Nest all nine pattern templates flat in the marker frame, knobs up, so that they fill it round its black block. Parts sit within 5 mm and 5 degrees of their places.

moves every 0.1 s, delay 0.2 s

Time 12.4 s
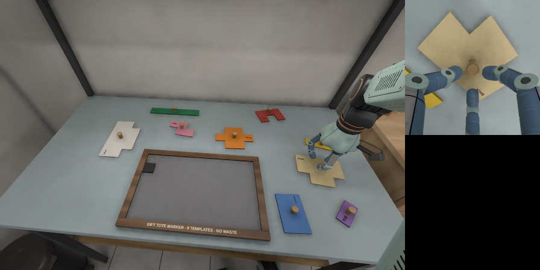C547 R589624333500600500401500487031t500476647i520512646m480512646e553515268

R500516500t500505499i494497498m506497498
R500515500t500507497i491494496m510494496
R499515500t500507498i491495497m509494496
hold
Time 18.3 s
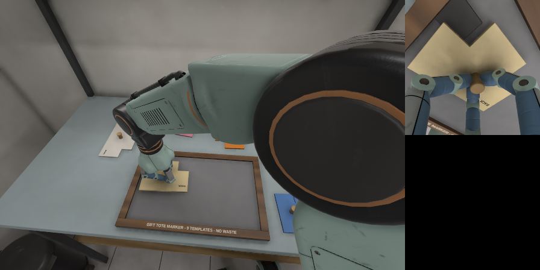C547 R466626321507600500596493526008t500491640i513512642m493505642e520521272

R500529499
R501529499
R501529499
hold
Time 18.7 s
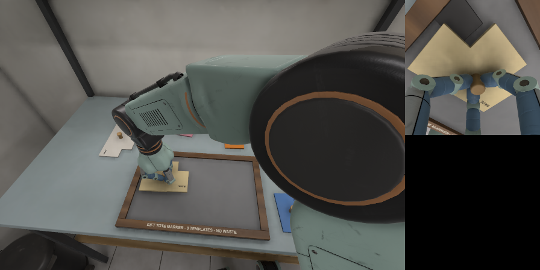C547 R465626321507600500596493526008t500492639i512513641m492506641e519522273

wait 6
R501527499
R501525499
R501523499
R501520498
R499515498497501498500
R498510497497502498500
R498510498
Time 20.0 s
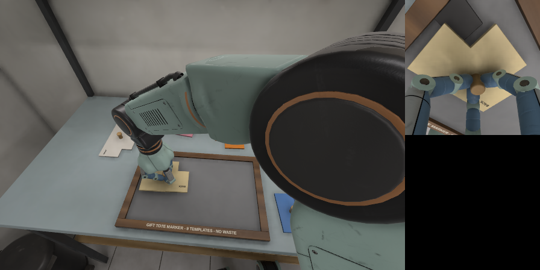C547 R466626320508600500596493526007t500492639i512513641m492506641e519522273

R498510498
hold
hold
hold
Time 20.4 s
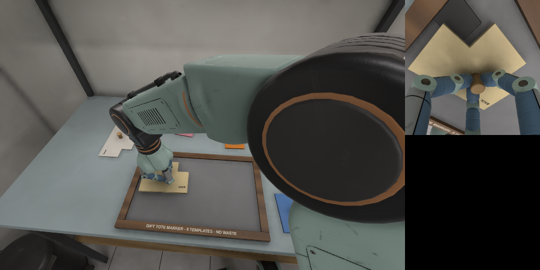C547 R465626320509600498596492525008t500492641i512513643m492505642e519522273

hold
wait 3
R499512498500501499500
R499514497502501499500
R499515497
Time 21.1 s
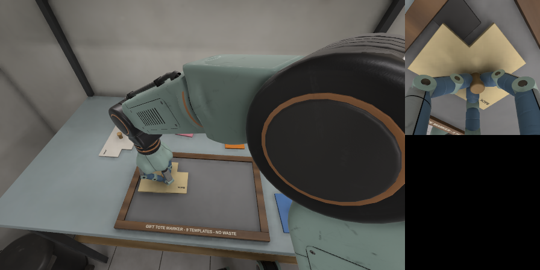C547 R465626319509600498596492525008t500492641i511513643m492505642e519522273

R499516498
R500518498
R500520499
R499522500
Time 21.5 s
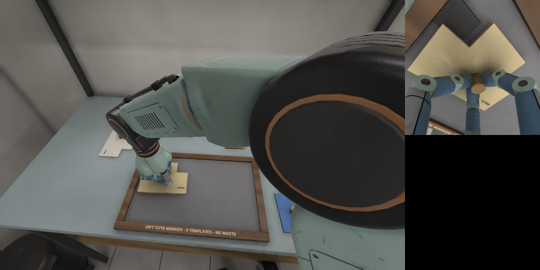C547 R465626319509600501597491524007t500492640i512513642m492505642e519522272

R498523501
hold
R499524501
hold
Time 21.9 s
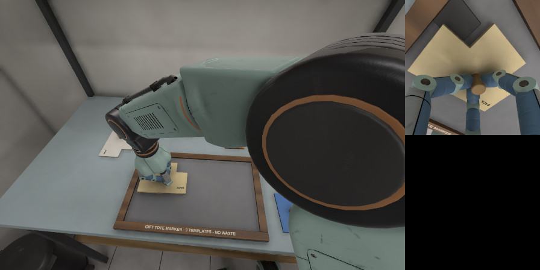C547 R464626319509600502597491524007t500493639i511514642m492506641e518522273

hold
hold
hold
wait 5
R502522500
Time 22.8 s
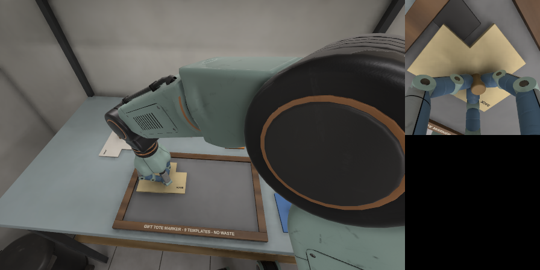C547 R464626320509600502597491524007t500493639i511514642m492505641e518522273

R502520500
R501517500
R501515500
R502513499498502499500
R503511499498503499500
R503510499
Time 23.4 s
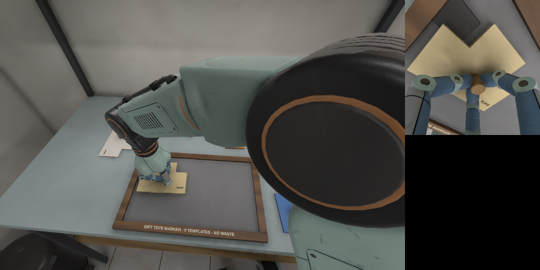C547 R464626319509600501597491524007t500492640i511513642m492505641e518522272

R502511499
R501511499499501499500
hold
hold
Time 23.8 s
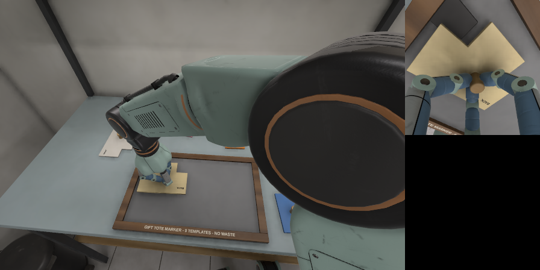C547 R465626319509600501597491522007t500491641i512512643m492504642e519522272

hold
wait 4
R501513499500500499500
R501516498501501499500
R501518498
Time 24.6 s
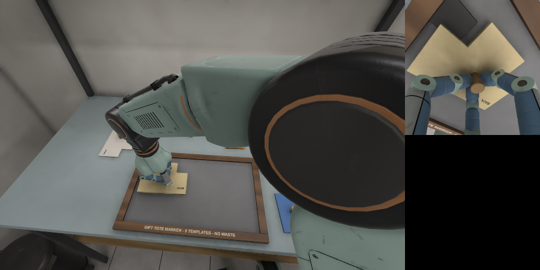C547 R465626319510600501597490521007t500491641i512512643m492505642e519522272

R501520499
R500522501499500498500
R499523502
hold
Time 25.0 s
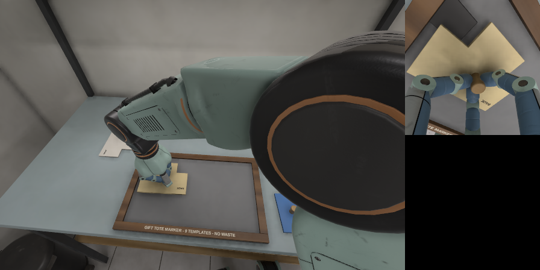C547 R465626319510599504597490520007t500492640i512513642m492505641e519521272

R500524501
hold
hold
hold
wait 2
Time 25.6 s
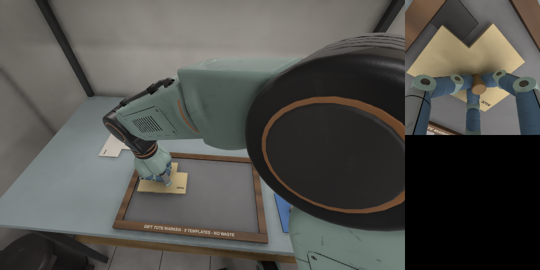C547 R464626320510599504597489521007t500493639i512514642m492506641e518522272

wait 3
R500522499
R500520499
R500517499
R501515499
R501513498
R502512497
hold
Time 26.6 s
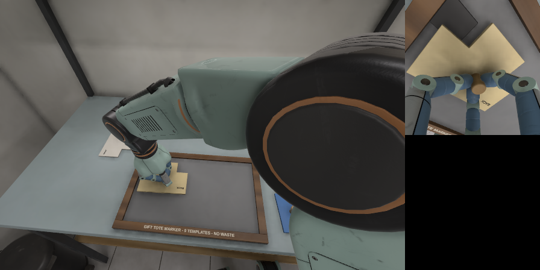C547 R464626319511599504597489521007t500493640i511513642m492505641e518522272

hold
hold
hold
hold
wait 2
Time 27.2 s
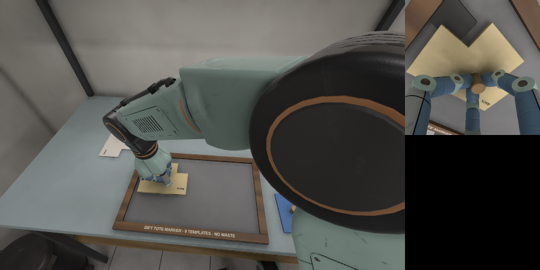C547 R465626319511599504597489521007t500492640i511513643m492505642e519521271

R501512499499501500500
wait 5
R500512500
hold
hold
hold
hold
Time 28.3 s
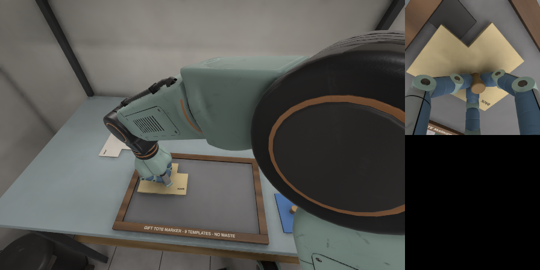C547 R465626319510599504597489520007t500492640i511513643m492505642e519521271

hold
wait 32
R500505500
R500499500
R500495500498500501500
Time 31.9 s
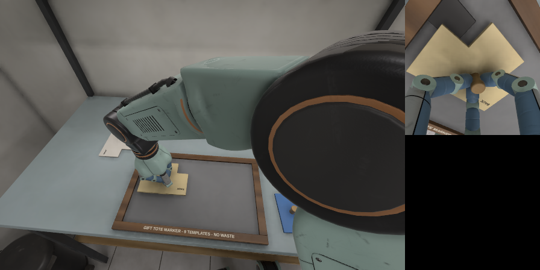C547 R465626319510599504597489520007t500492640i511513643m492505642e519521271

R499491500498500504500m503499499
R497490498499501505500t500503499i491493495m502500500
R495492495499502505500
R494496493499501505500
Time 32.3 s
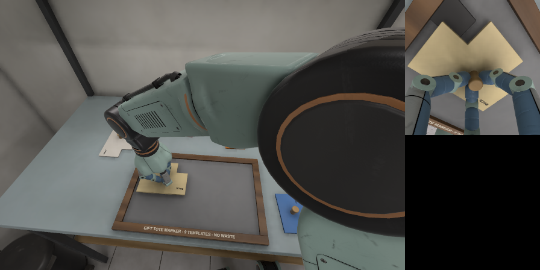C547 R465623318508600502598492520009t500488643i512510645m492503642e521520270

R494498494499501505500
R496499496t500505497i493493496
hold
hold
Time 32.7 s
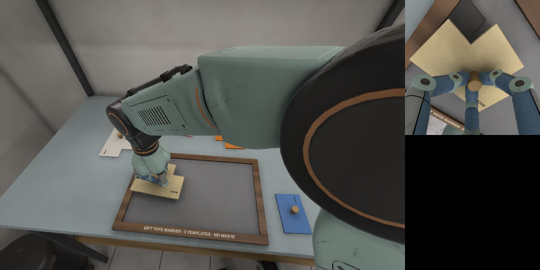C547 R462621316501600500598499518009t500488644i511511645m491504643e523519268

hold
R501502500500497498500m502499499
R501503500500495496500
R501503500499494495500
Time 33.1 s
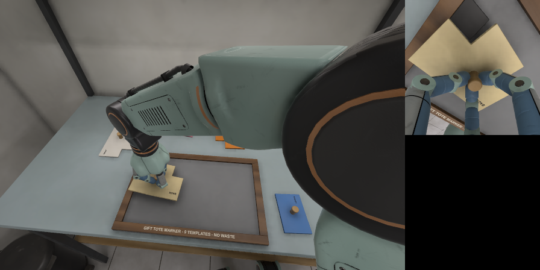C547 R462621315500600500598500518009t500488643i511511645m491504643e523518268

R502503500499494496500
R501504500500496498500
R500504500t500506497m501499499
R500504500
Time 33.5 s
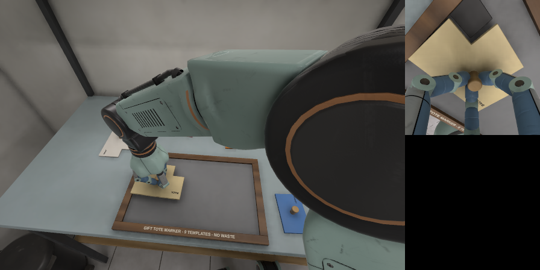C547 R463623315506600499596494526009t500488643i511511645m491504643e521520269

R500504500
R499504501
R498503502
R498502502
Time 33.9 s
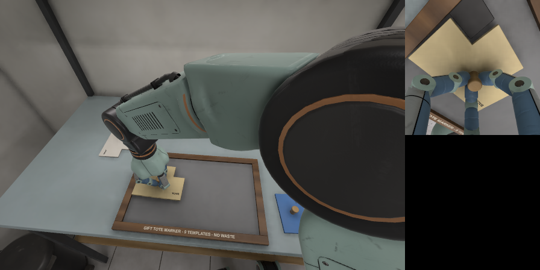C547 R463624315507600500596494527009t500488643i511511645m491503643e520520270

R499502501
Ri494493496m501498500
hold
hold
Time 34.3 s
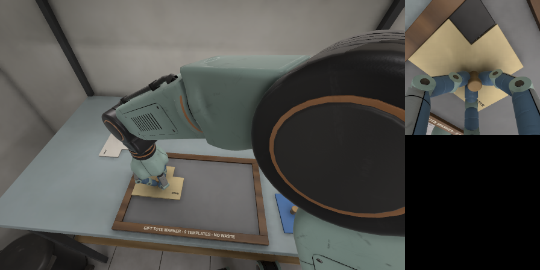C547 R462626316507600500596494527009t500488643i511511645m491503643e519521271

Rt500503498i497496498m500500499
Rt500499500i499500500m500501500
Rt500498500i502501500m498502500
Rt500496500i503502500m497503500
hold
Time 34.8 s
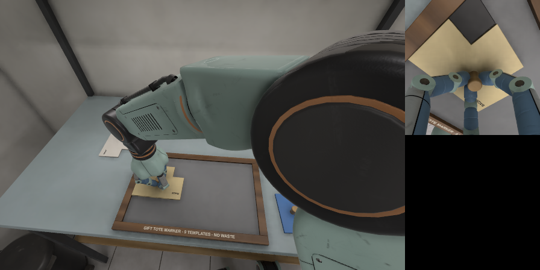C547 R462626316507600500596494527010t500487643i512511645m490503643e519521271

Ri502501500
Rt500497502i503500501m495504502
Rt500495502i504499501m494505503
R500494500t500494502i505499501m494505503
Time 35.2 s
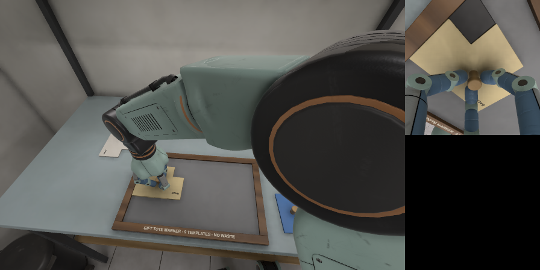C547 R462626316507600500596494527017t500484643i514513645m488505643e519521271

R501484500m495504502
R502475503503498503500t500497501i503500501
R503472511510495509500t500498501
R506477518516493514500
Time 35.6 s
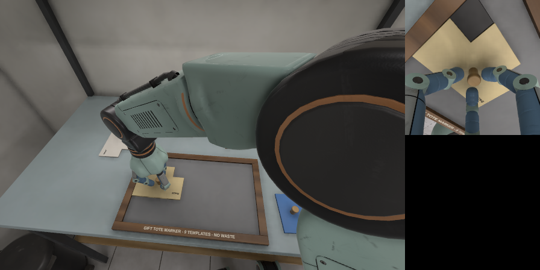C547 R463622316507600500596494527028t500478646i519512646m482510646e521520270

R507486524521491518500m499501500
R508492531524490518500i501500500
R509494537525488515500
R509496542522487508500
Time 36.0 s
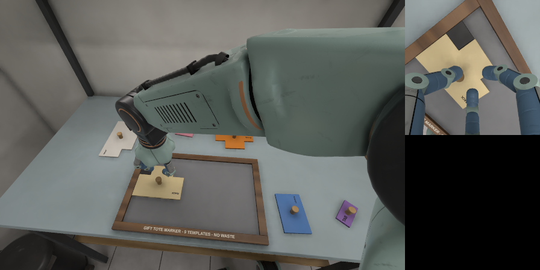C547 R464613324486597521593505537031t500476646i520512647m480512646e533513261

R509498548517486499500
R509500551511486492500
R509501552505487488500
R509504552498487485500
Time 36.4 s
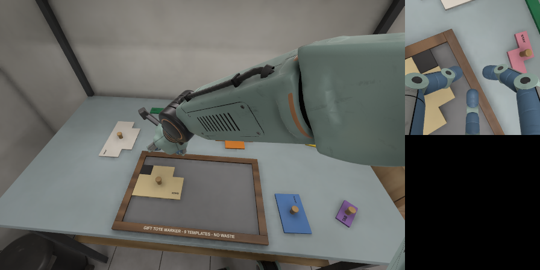C547 R467610343468583544583502556032t500476646i521512647m479512646e537512260

R507509549488487482500
R505513543481488481500
R504514536479489483500
R503511529480491485500
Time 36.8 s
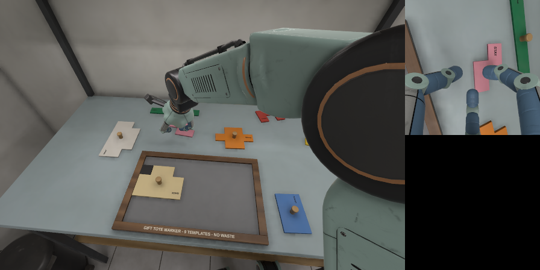C547 R471613365478591535568489572032t500476646i521512647m479512646e528521276

R502508521484493489500
R502506513489496493500
R501503506
hold
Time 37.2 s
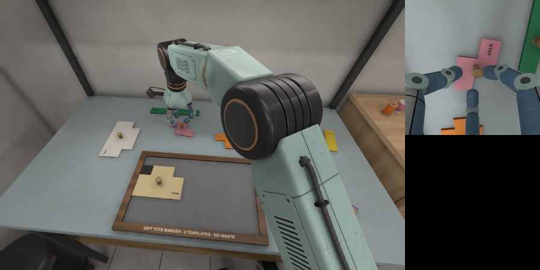C547 R473618377497600504555498583032t500476646i521512647m479512646e516545298

hold
R500499500
hold
R500500500i499500500m501499500
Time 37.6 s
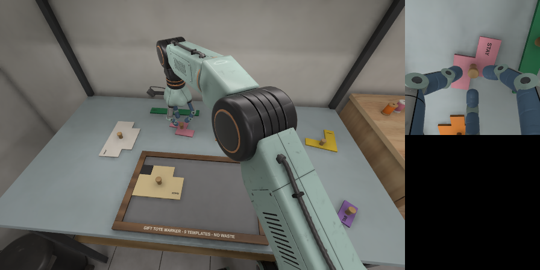C547 R473619379500600500554500584032t500476646i521512647m479512646e514551302

R501506501
R502514502t500503500i497498500m502499500
R502517501t500503499i496498498m502499499
R501516500t500502500i498499500m501499500
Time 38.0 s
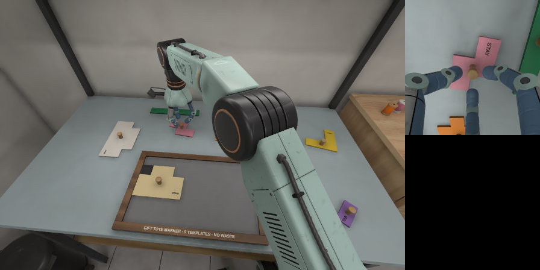C547 R473620379500600500554500584032t500476646i521512647m480512646e515551302

R500511500t500504500i496498500m503498500
hold
R500501500t500504500i496498500m503498500
Rt500504500i496497500m503498500
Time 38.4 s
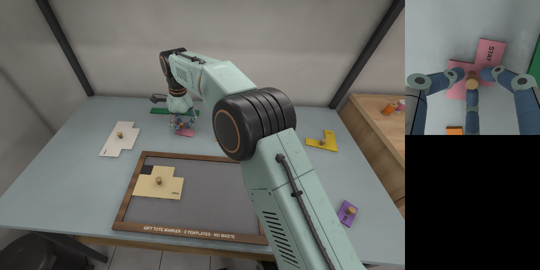C547 R474627379500600500554500584024t500480646i517510647m482510646e515552303

Rt500504500i496497500m503498500
Rt500504500i496497500m503498500
Rt500504500i495498500m504498500
Rt500499500i499500500
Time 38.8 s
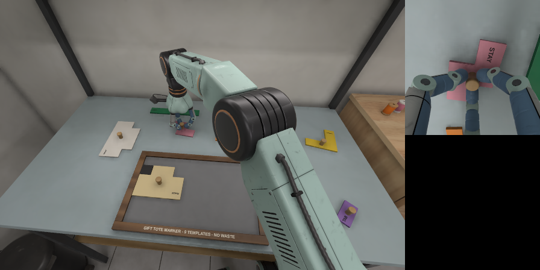C547 R474627379500600500554500584015t500485646i513507647m485508646e515552303

Rt500502499i496498498m503498499
Rt500506497i492495495m507496496
Rt500510495i487493492m512494493
R500491500
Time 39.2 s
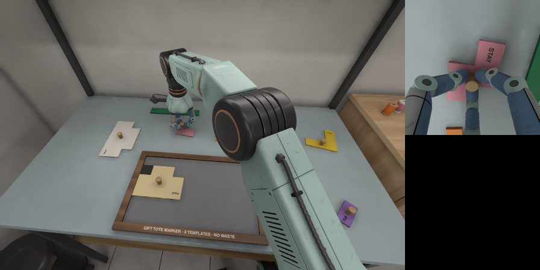C547 R474627379500600500554500584012t500486646i511506647m487507647e515551303

R500480499
R501470493500499500500
R503464484
R505472470500498500500
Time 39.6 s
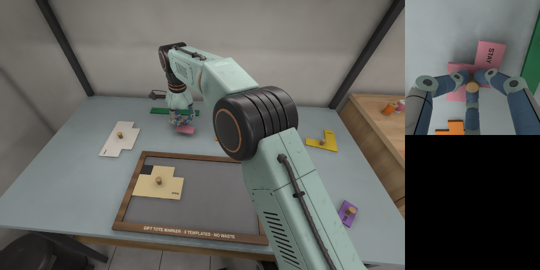C547 R474623379500600500554500584009t500488646i510506646m488507646e515551302

R508487457500497500500
R510496450500497499500
R510498448499497499500
R510499449499497500500
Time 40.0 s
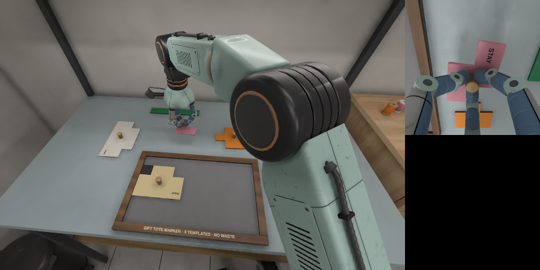C547 R477612364500600501551499586009t500488646i510506646m488507646e520536292

R510500449499497500500
R510501449499497500500
R510503449499496500500
R509509456500497500500
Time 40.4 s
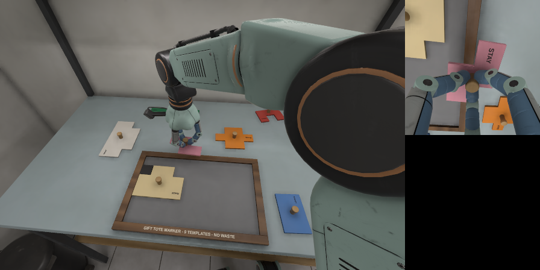C547 R481611341500600501547499588009t500488646i510506646m488507646e528521275

R507515464500498500500
R504519478
R502521491
R501515498
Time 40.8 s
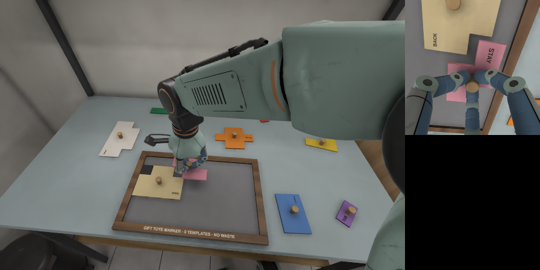C547 R485616323499600502543499590009t500488646i510506646m488507646e535514263

hold
Ri489495494
hold
R499501501
